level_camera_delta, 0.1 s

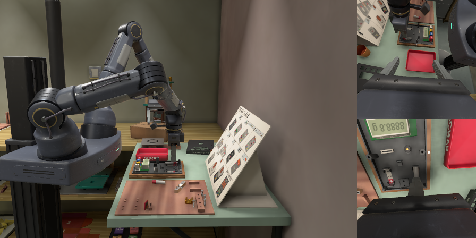R -18 409 1189, 0 100 0, -3 0 100, 0. L -92 284 1374, 3 71 -71, -100 0 -3, 90. Base. Camera 443, 0 19 98, 100 -1 0

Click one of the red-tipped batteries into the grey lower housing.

R500506500500500500500 L500500500 B500500500
